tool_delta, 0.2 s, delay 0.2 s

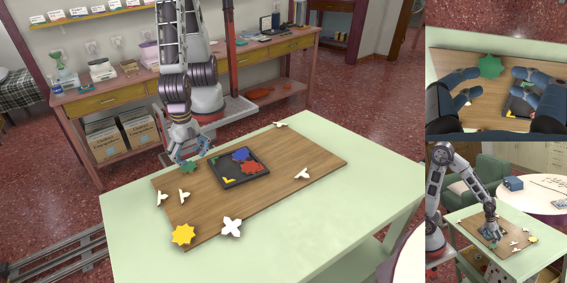R -134 504 643, 0 100 0, 81 0 59, 47, tips 18 -32 131, 18 31 131, -18 32 131, -18 -32 131. Base. Camera 557, -7 57 82, 99 12 0

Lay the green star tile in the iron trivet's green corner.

R508486509501501504501t500500500i500500500m500499500r500500500
